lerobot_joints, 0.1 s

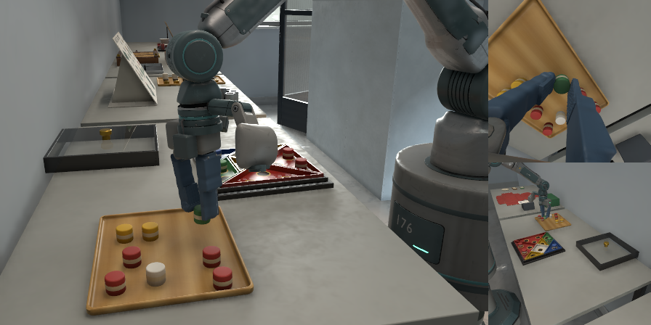R joints 1 39 89 6 54 -30, 631 6 71, -3 8 -100, -43 90 8, 26. Torso joints 106. Base. Camera 854 653 394, -38 -86 -33, -91 41 0
{"j1.pos": 1.3, "j2.pos": 39.1, "j3.pos": 89.3, "j4.pos": 5.6, "j5.pos": 53.5, "j6.pos": -30.1, "grip.pos": 29, "t1.pos": 105.6, "forward.pos": 0.0, "left.pos": 0.0, "turn_left.pos": 0.0}

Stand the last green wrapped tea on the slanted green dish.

{"j1.pos": 5.1, "j2.pos": 35.4, "j3.pos": 93.3, "j4.pos": 5.3, "j5.pos": 53.8, "j6.pos": -36.1, "grip.pos": 22, "t1.pos": 105.6, "forward.pos": 0.0, "left.pos": -0.1, "turn_left.pos": 0.0}
